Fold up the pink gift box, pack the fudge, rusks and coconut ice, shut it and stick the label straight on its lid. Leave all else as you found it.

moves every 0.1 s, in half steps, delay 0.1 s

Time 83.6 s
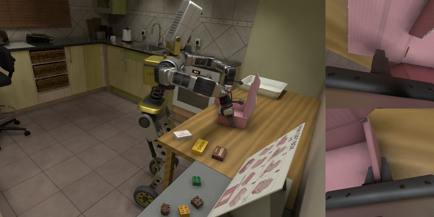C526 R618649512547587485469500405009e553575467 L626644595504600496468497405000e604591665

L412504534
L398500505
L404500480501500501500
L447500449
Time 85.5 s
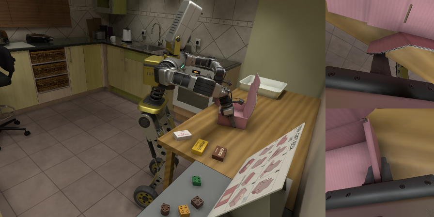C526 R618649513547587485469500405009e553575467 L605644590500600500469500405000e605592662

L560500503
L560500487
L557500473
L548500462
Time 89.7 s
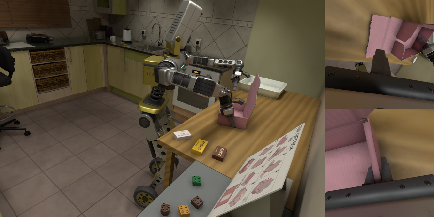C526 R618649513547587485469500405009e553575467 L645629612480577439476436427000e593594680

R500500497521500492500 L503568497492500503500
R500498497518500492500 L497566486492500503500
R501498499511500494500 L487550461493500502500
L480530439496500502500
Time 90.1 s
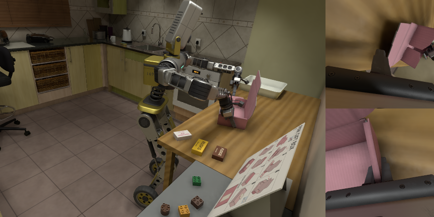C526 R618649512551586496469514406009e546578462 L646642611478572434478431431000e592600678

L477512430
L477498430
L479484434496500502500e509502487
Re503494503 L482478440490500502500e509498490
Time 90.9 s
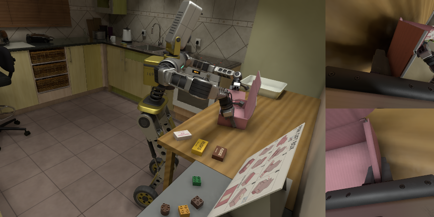C526 R618649512549587492468509405009e549576464 L638642587477565428480424438000e595604673

R502502504487500502500 L497480489483500504500
L500470500480500507540
L500462500476500508527
L497460489476500508531
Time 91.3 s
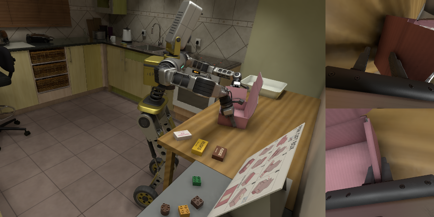C526 R619649513548587486468502405009e552575466 L637637585475555420483417448045e594606673

L493464478483500506500
L490472469
L484486453503500500500
L482500440513502495500
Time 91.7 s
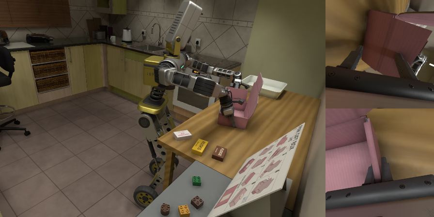C526 R619649513547587485468501405009e553575466 L636630581472544415487410458076e594607673

L485508448522500491500
L491508468528500487500
L493510478529500486500
L495514476532500483500e523468478
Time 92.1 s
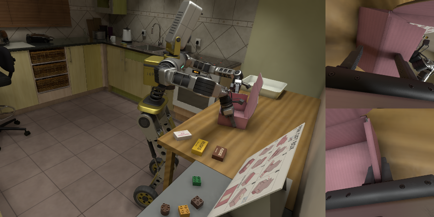C526 R618649512547587485468501405009e553575466 L633631570476560424480420443076e600604667

L496516480536498479500
L502514486539496476496
L502516489540496474500
L504518490541496473493
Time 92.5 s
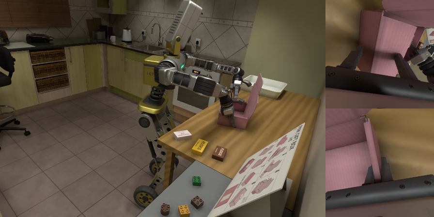C526 R618649512547587484468500405009e553575467 L632633567487578439471438427075e604598662

L507518493541494470500
L510516495541490467496
L510516498540490468500
L510518498540490468497
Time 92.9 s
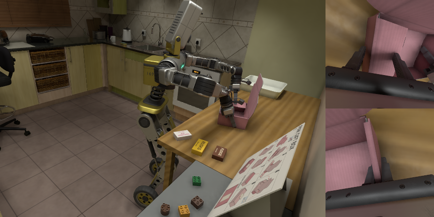C526 R618649512546587484468500405009e553575467 L634636565509594466465471411064e609592653

L514526499536486460500
L517534499531484455493e512488443
L514538505521486459500e505504462
L508536510510492468495e501514482
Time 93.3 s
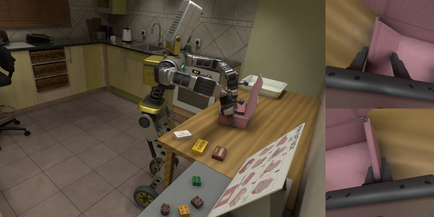C526 R618649512546587484468500405009e553575467 L636641565538592493471505404054e612588641

L503528511502498483500
L499524507498500496494
L499516507
L499512504501500501491
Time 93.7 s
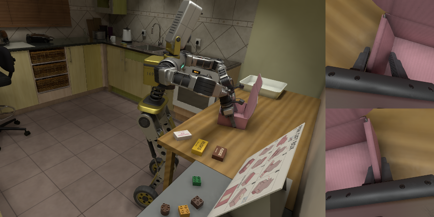C526 R618649512546588484468500405009e553575467 L638646567552585498476512404045e612590639

L502508507499502501500
L500508508493504505490
L502508510489508506490
L503508508485510508490
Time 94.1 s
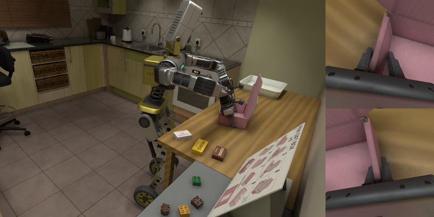C526 R618649512546588484468500405009e553575467 L638647567551586493474508404034e611591643

L503506508490506505490
L503506508499500501490
L505506507504498501490
L505506507504498501490
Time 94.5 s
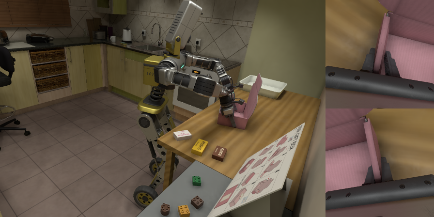C526 R618649513546587485468500405009e553575467 L638647567548586483468498405023e610592649

L505506507504498501490
L503506506504498501490
L503506506
hold
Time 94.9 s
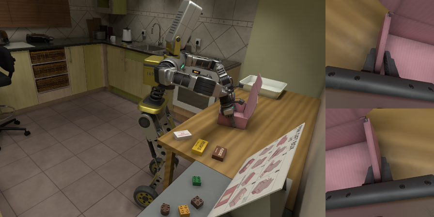C526 R618649513546588485468500405009e553575467 L638647568548586482469498405020e610592649

hold
L502506504514494497511
L501506501520490496500
L501502499506496500500
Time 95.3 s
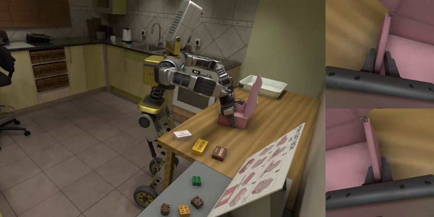C526 R618649513546587485468500405009e553575467 L638647568549586486470502405031e610592648

L502498504492506503479
L502498504490506502500
L502500504
hold
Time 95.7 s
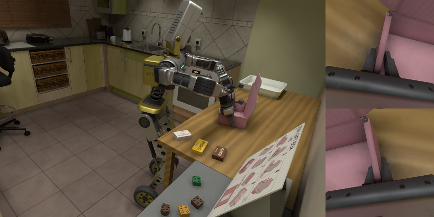C526 R618649513547587485469500405009e553575467 L638647568548586484469500405019e610592648

L501502501503500500491
L501502501503500500491
L501502501503500500492
hold
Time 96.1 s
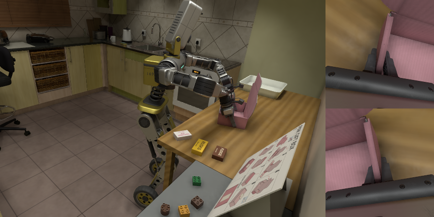C526 R618649513547587485468500405009e553575467 L638647568547587484469499405016e610592649

L500500500
hold
hold
hold
hold
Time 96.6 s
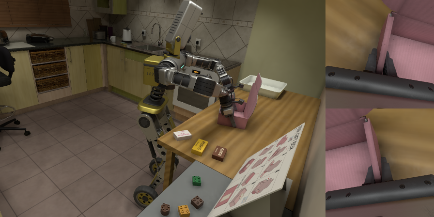C526 R618649513547587485468500405009e553575467 L638647568547587484469499405015e610592649

L500502500513494495511
L500502500520490493500
L501504499508496497500
L501500499489506503483
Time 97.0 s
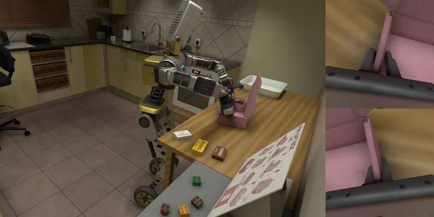C526 R618649513547587485468500405009e553575467 L638648568550586492473507404026e611592645

L500500503489506503500
hold
hold
L500502500501500499492
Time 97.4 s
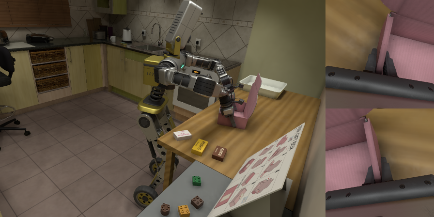C526 R618649513547587485469500405009e553575467 L638647568547587484469499405015e610592649

L500502500501500499493
L500502497501500499494
L500502497501500499495
L500502497501500499495
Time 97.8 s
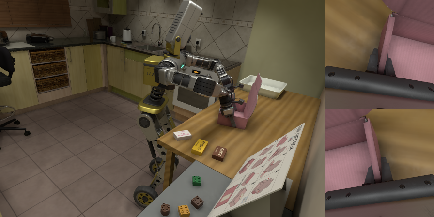C526 R618649513547587485468500405009e553575467 L638647569547587484469499405010e610592649

hold
hold
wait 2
L498510496500500500506e501500496
L498518496e501502496
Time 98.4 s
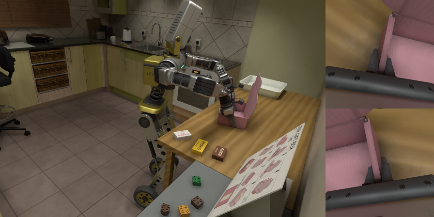C526 R618649513547587485468500405009e553575467 L638647569547587485469500405009e610592649

L498526496e500510494
L497534497e498516496
L499538499e498516496
L497542497
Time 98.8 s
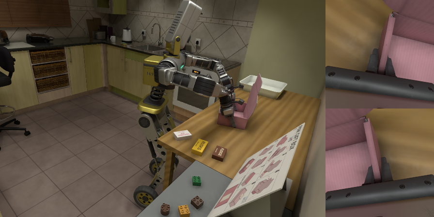C526 R618649513546588485468500405009e553575467 L638648569547587484468500405010e610592649

L499544499
L499544499
L499544499
hold
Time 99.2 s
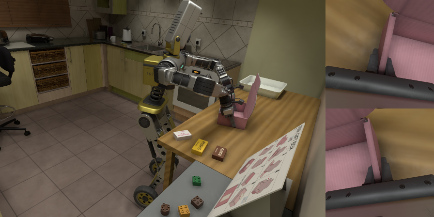C526 R618649513546588485468500405009e553575467 L638649569547587484468500405010e610592649

hold
hold
R504498498 L499524499500498497490
R504496498498498496515 L499506499500498497515
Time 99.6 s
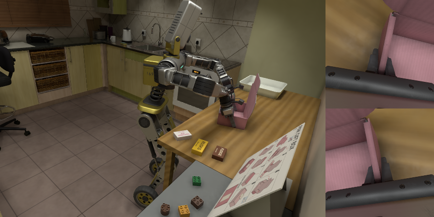C526 R618649513546588485468500405009e553575467 L638649569547587484468500405010e610592649

R504494498 L499500499
R503488497498498496516 L500492497499498499516
R501464499 L500464497
R499432499500500500504 L500430497500500497500
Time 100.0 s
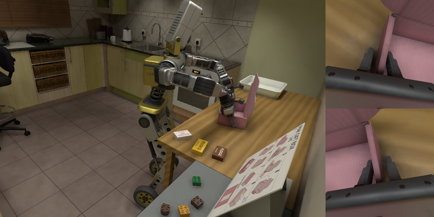C526 R618648512547587485469500405030e552575466 L638648569547587485469500405030e610592649

R493408493500502503500e478446494 L497402503e502448504
R484402480503502506513 L491392510500502500500e501442514
R461432451505504513500 L469416540502514504500
R438472422508506518513 L445450566505530510504
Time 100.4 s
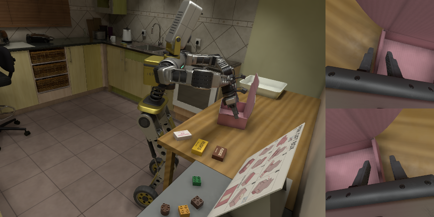C526 R617629510546588485468500405047e547565464 L637629570547587484469500405030e610582650

R428494410508506521500 L433472582506546514500
R425502407508506521514 L429484587506556517506
R426510406508506521500e409518469 L429490587508560518500
R426516406509508522513 L429492587508562518506
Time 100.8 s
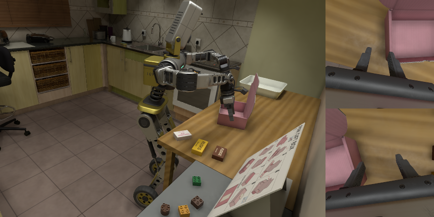C526 R602626492532594489464501407074e528567454 L624620586533591475441499419039e601579671

R426520406508508524500 L429492587508562518500
R426522406507506522513 L427492588509562519505
R428522407508506521500 L426490587509562519500
R428522407508506521504 L431492581508558518500
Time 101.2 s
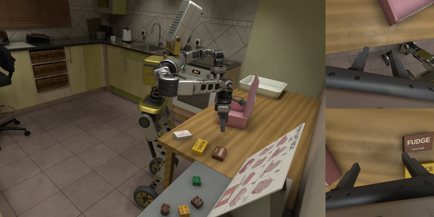C526 R586629471516599494459501409100e509572450 L608618605508595472412494454050e585579689

R427520408507506520500 L458496551505536513500
R432518414505506518500 L485500519503514506500
R458512445503504511500
hold
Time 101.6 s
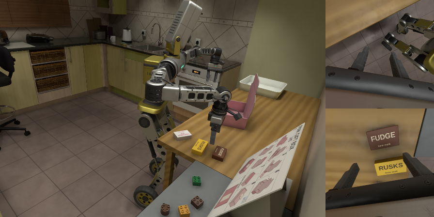C526 R570634451502600500455501411104e497578450 L599617616493597475403487479050e575579695

R500500500
hold
hold
hold
